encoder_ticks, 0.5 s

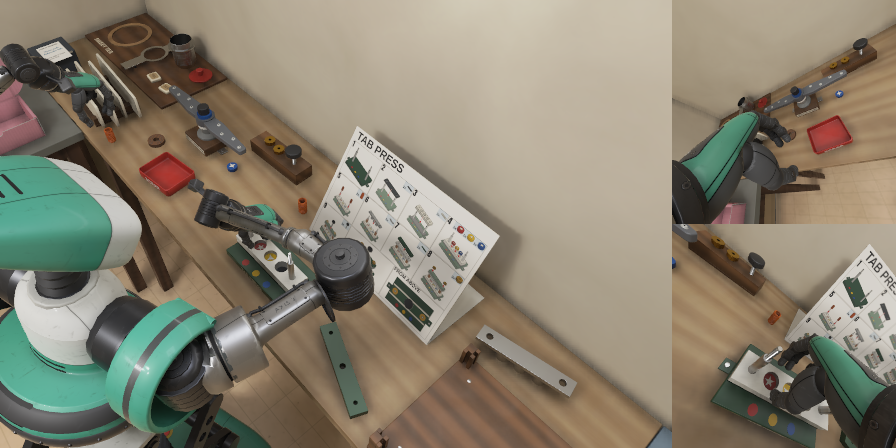R joints 104 31 -102 121 56 -92 110, 446 -38 79, 0 1 -100, 95 -30 0, 39, tips 15 20 124, 23 73 125, 6 75 125, -10 39 64, -21 40 58. L joints 119 95 -85 116 86 -80 21, 438 411 256, 0 0 -100, -100 -1 0, 37, tips 15 -20 124, 24 -73 126, 7 -73 126, -10 -40 66, -22 -39 60. Torso joints 246. Base. Camera -132 -597 1064, 55 33 -77, 52 -85 0
3230,2398,893,3428,2680,1002,3300,39,15,20,124,23,73,125,6,75,125,-10,39,64,-21,40,58,3400,3125,1082,3363,3031,1133,2291,37,15,-20,124,24,-73,126,7,-73,126,-10,-40,66,-22,-39,60,246,0,0,2048

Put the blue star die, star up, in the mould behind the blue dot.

3237,2400,904,3429,2692,995,3292,37,15,21,124,23,74,125,6,73,125,-10,40,65,-21,39,59,3400,3126,1082,3363,3031,1133,2291,37,15,-20,124,24,-74,126,7,-73,126,-10,-41,65,-21,-39,60,246,0,0,2048
